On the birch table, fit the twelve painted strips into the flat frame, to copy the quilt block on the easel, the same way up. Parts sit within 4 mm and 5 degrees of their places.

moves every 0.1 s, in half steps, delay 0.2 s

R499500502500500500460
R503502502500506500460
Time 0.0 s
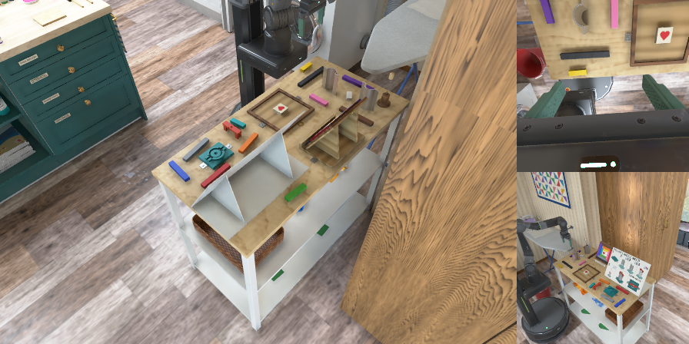C551 R546707599500600500432500427110e521638688

R511508505500516500460
R518514509500530500500
R524520511500544500462
R531526510500554500500
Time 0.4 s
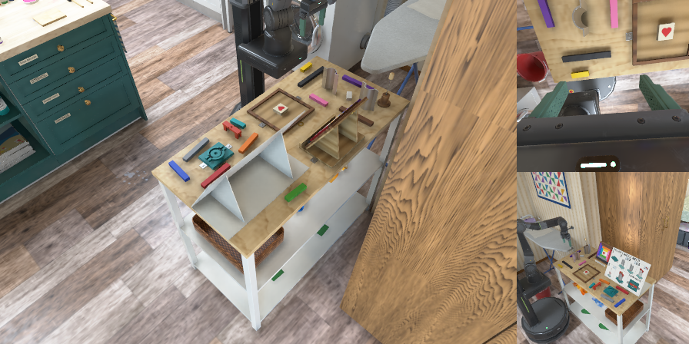C551 R548709600500600500420500440071e522638688

R537532512500556500500
R544538513498556499500
R551546513500556500500
R555552511500556500500
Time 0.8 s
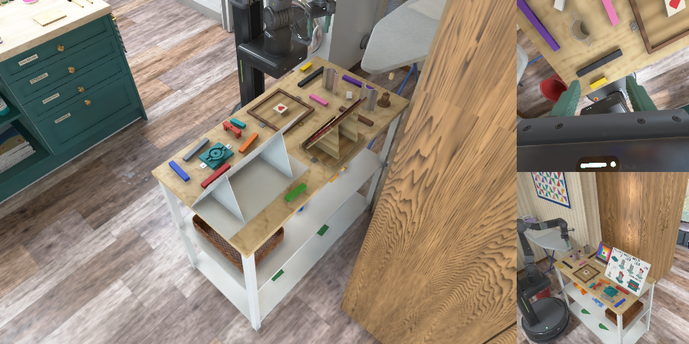C551 R557717603500600500402500478064e523638687

R555556507500556500500
R556556502499558497500
R554556497499558497500
R551556490500556500500
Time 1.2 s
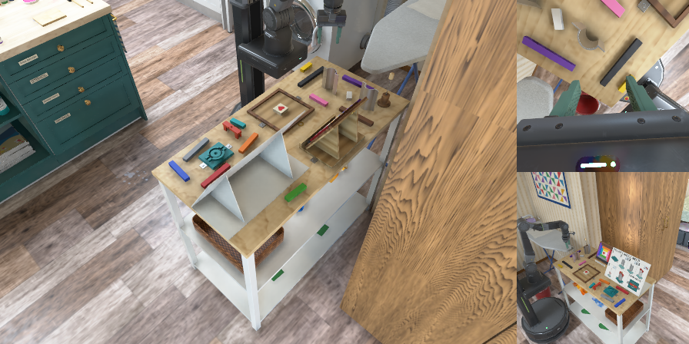C551 R570730603500600500402500522064e529639681

R550558484500556500500
R547558478498556499500
R543558470498556499500
R536556461499556497500
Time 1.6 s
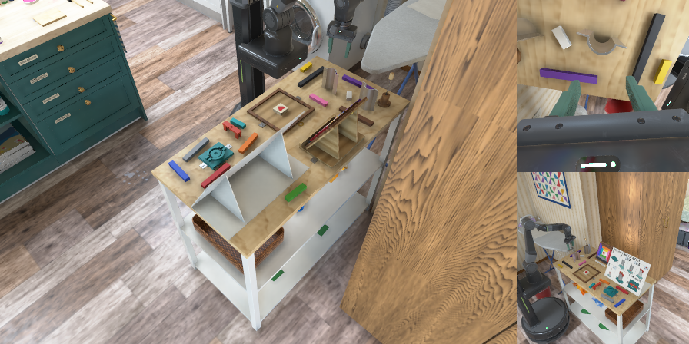C551 R579741600499600500417499556064e539643672

R531554455499556497500
R526550452500556500500
R521544452500558500500
R515540457498558499500
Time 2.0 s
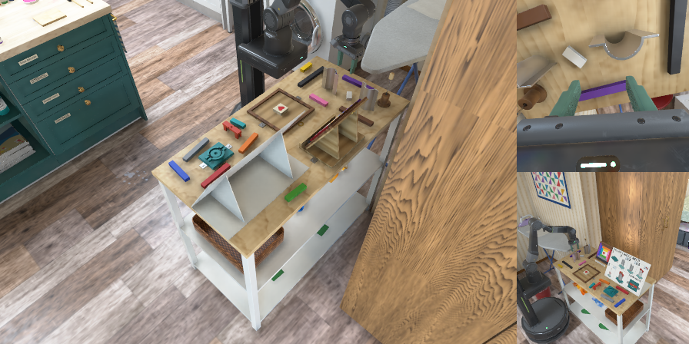C551 R587754590500600501449499586064e548649660

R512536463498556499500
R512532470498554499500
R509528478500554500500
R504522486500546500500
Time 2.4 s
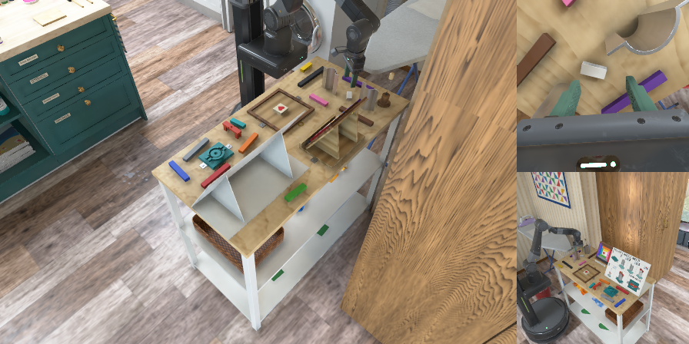C551 R591763581500600500495500600064e554655651

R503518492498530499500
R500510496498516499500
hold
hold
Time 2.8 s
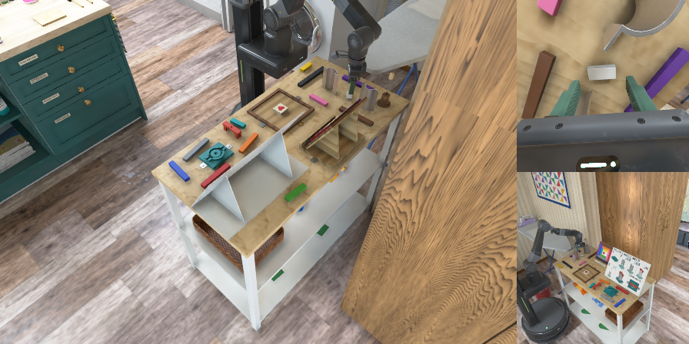C551 R591766579500600500515500599064e556658648

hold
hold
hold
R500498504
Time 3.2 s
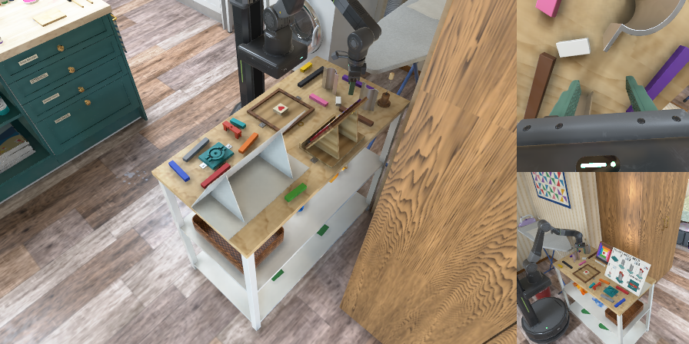C551 R591767578500600500516500599064e556658648

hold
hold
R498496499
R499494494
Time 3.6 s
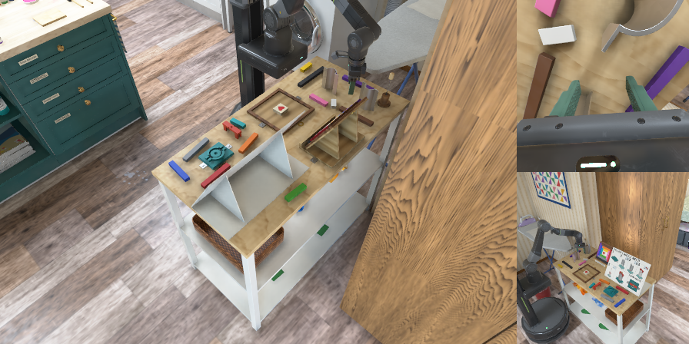C551 R591766579500600500515500599064e556658649

R498494485
R498494470
R496494457
R487494446500498500500
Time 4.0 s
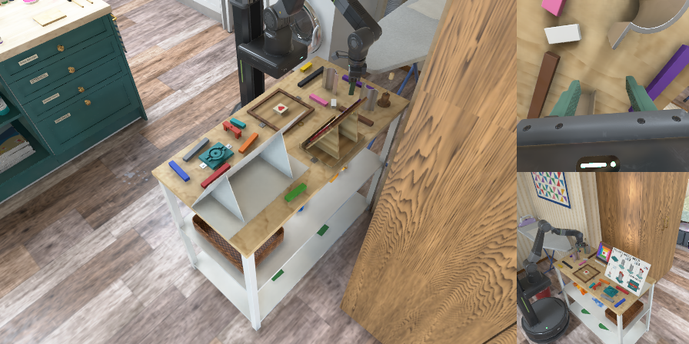C551 R591765575500600500515500599064e556659646

R474494443
R457492468
R444494495
R444496510499498502500
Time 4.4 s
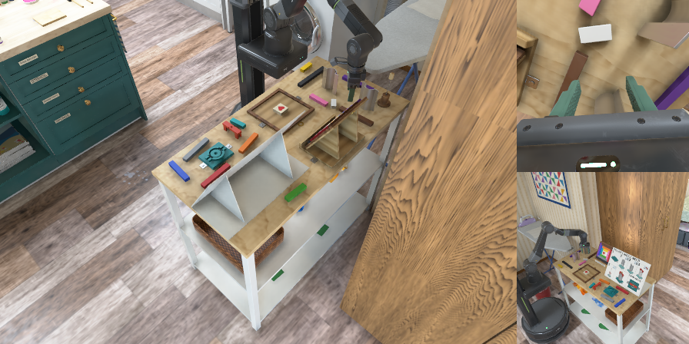C551 R585765564500600501515499599064e554662640

R455504512499498502500
R469508508
R481512507
R492508505
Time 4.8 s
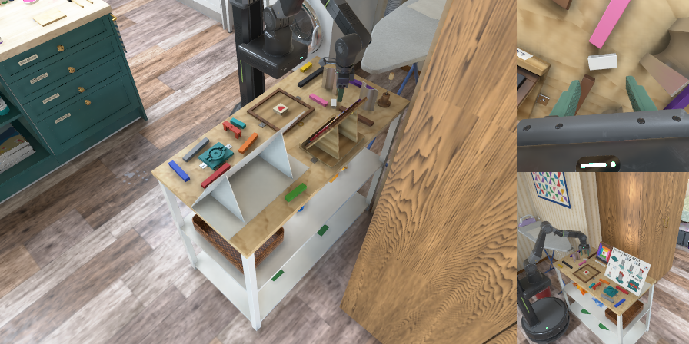C551 R575765566500600500514500599064e550659641

hold
hold
R501512503
R501524503500498500500
R499532502
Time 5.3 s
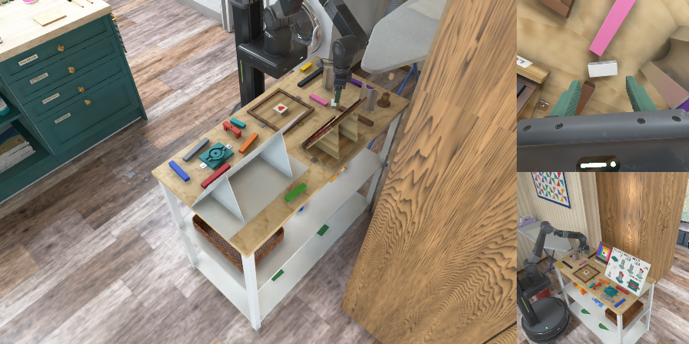C551 R574767566500600500514500599064e550660641

R498530503
R500524504
R501516503
R499508502
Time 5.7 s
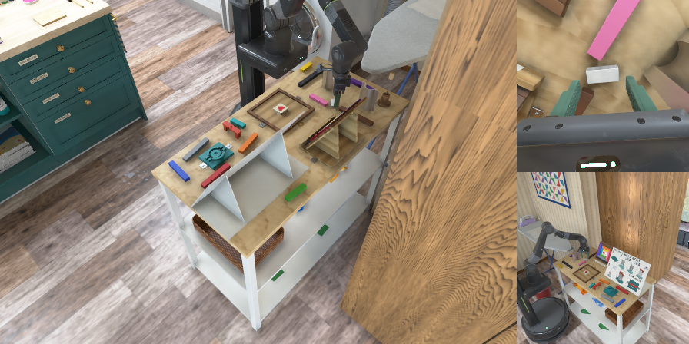C551 R574774566500600500513500599064e551662638

R499502502
hold
hold
R499498502500500500478
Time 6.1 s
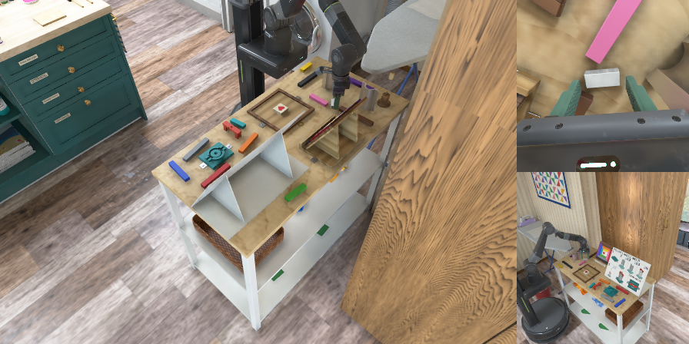C551 R574775566500600500513500599064e551662638

hold
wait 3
R501498503
R501490503500500500494
R501478503
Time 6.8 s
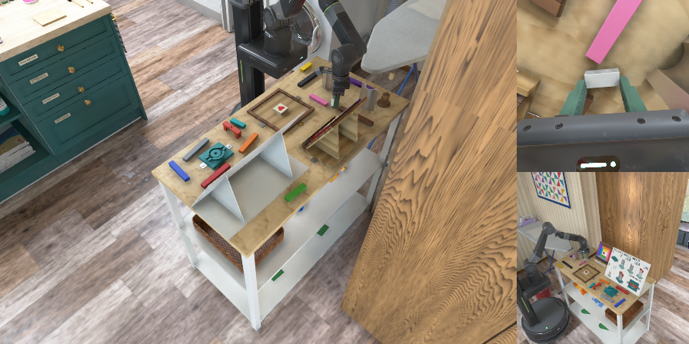C551 R574775566500600500513500599047e551662638

R493464500
R482450498500496500500
R460450491500488500500
R432460488500478500500
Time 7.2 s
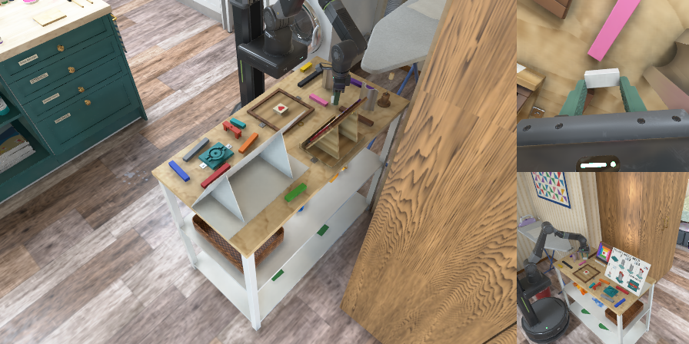C551 R573768566500600500512500599047e549660640

R409476483500470500500
R399488481500466500500
R395496479500464500500
R394498480500462500500
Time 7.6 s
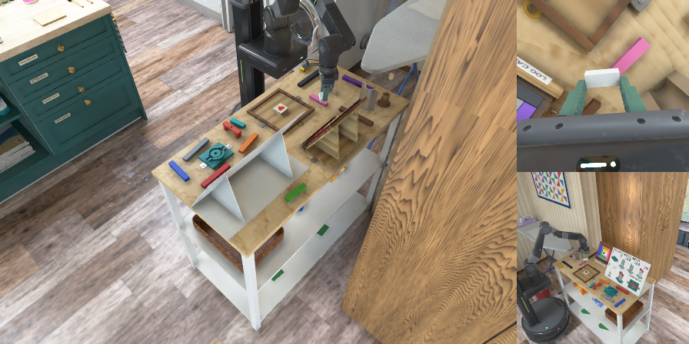C551 R552763561500600500487500599047e540657640

R394498480499462502500
R394498480499462502500
R399500481499462502500
R406502481500462500500
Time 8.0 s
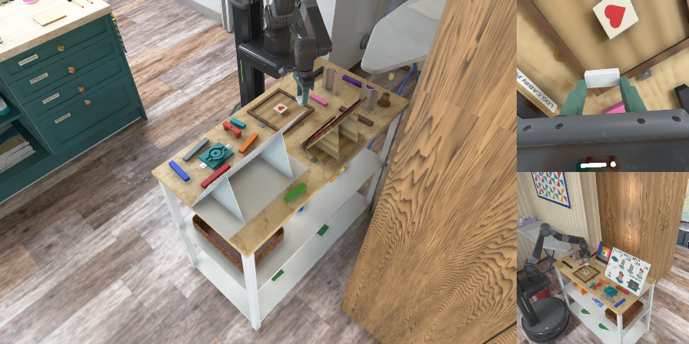C551 R531762557500600500462500593047e530657637

R420506485500462500500
R435512490499462502500
R454516494499468502500
R475522498500476500500
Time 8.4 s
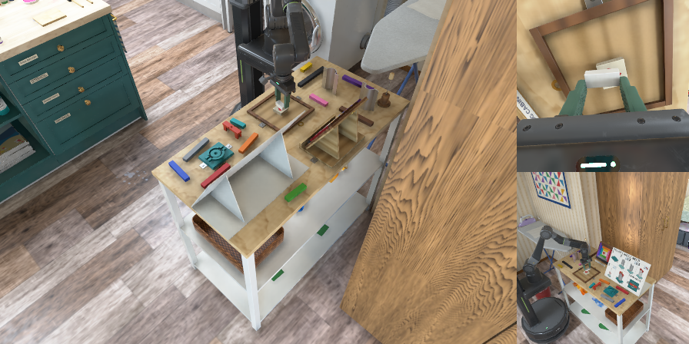C551 R513764553500600500437500578047e522659633

R488518500500486500500
hold
hold
R501498503
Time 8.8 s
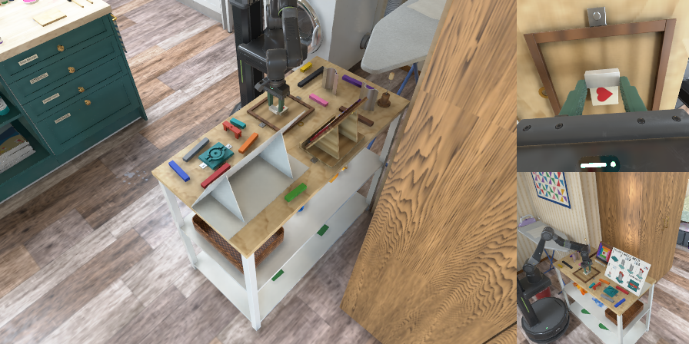C551 R509768552500600500428500570047e521661631

hold
R501502503
R502508501
R502512501
R501514503
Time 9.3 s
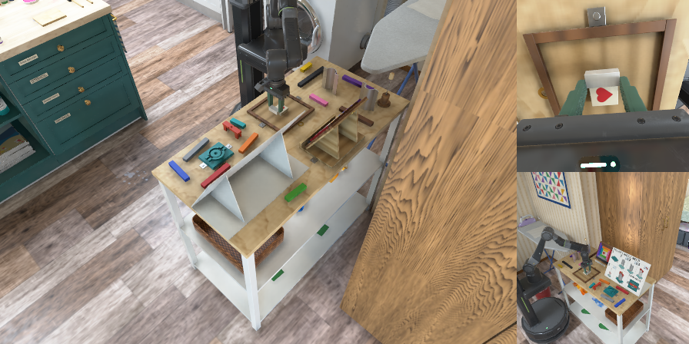C551 R509769552500600500428500570047e521661630

R502512504
R504510505
R504506505
R501504506
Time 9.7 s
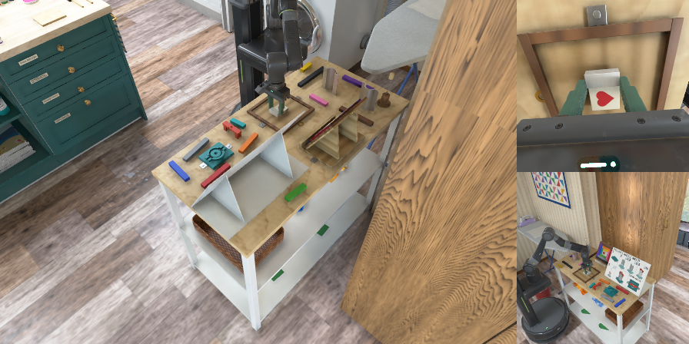C551 R510772553500600500428500570047e521662629

hold
hold
R501498503
hold
hold
R501498503500500500513
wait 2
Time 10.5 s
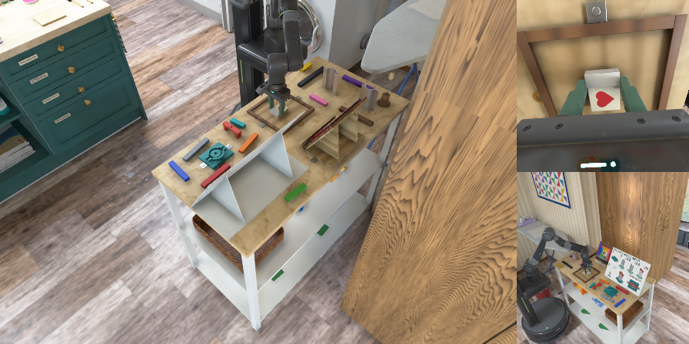C551 R510773553500600500428500570047e521662629

hold
hold
hold
R499494502
R499490502
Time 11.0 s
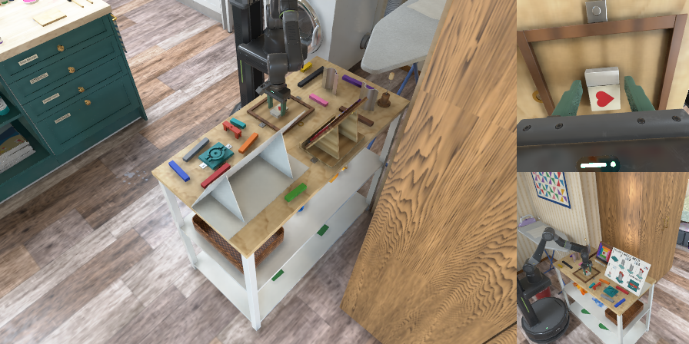C551 R510773553500600500428500570060e521662629

R501484503
R501482503
R501484503
hold
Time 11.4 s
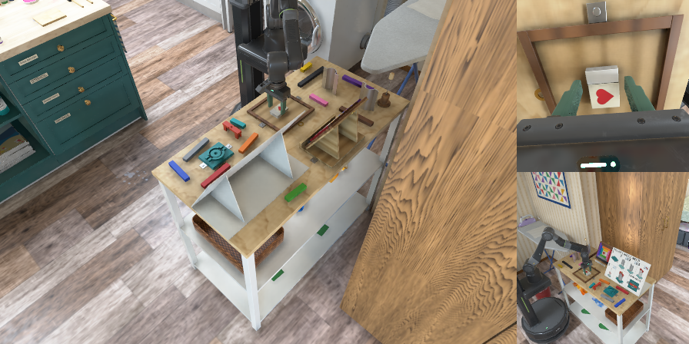C551 R510770553500600500428500570060e521661630

hold
hold
R501488506500500500478
R506480513
R514480530
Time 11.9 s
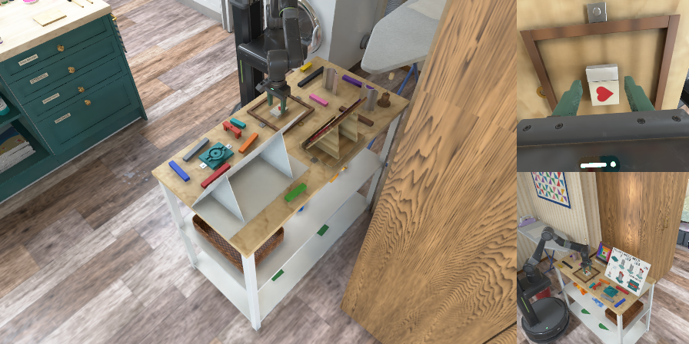C551 R510769553500600501428500570060e521661631

R521484549
R528488565
R534492576500498500500
R540496587
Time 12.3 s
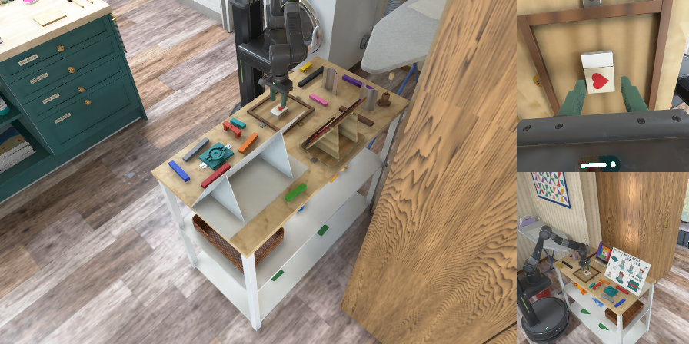C551 R515765563500600500428500570038e523655639

R544496592
R543496593
R543496593
R543496593500498500500
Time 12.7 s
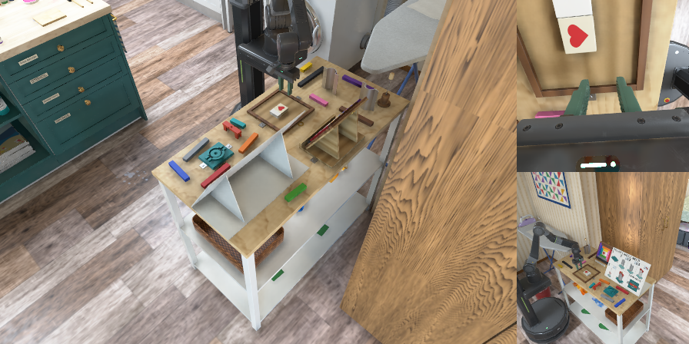C551 R523765579500600500428500569038e526647653

R543496593
R543496593
R544496592
R544496592
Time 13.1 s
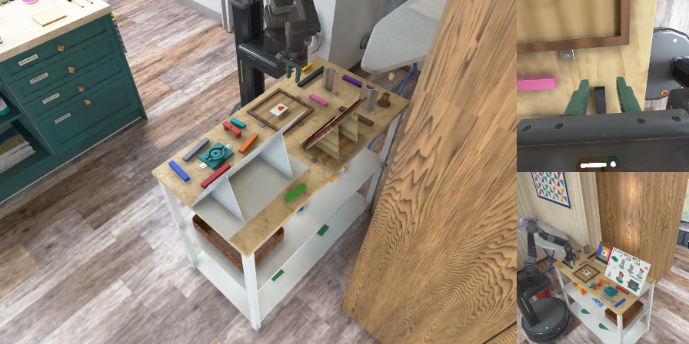C551 R532764600499600500427500568038e527642669

R542496591
R537498583
R535500572501498498500
R529502559
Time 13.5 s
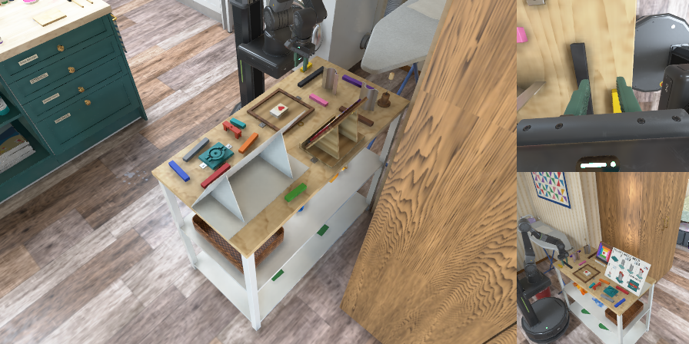C551 R542764622499600500427500568038e525638684

R522506547
R516510534
R510512521
R505508510
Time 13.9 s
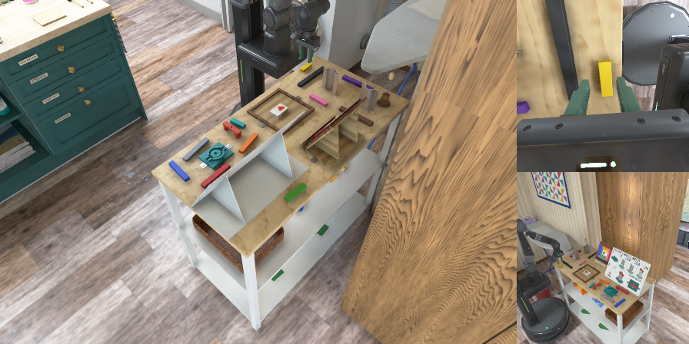C551 R547765633500600500426500568038e523638689

hold
hold
hold
hold
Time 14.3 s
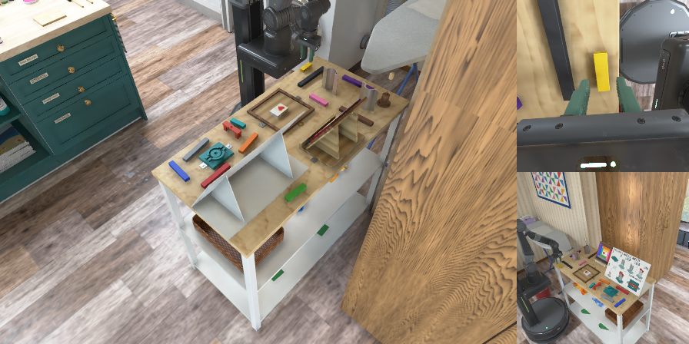C551 R548766634500600500426500568038e523638689

hold
R501500498
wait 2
R500500500
hold
R500502500
R500514500
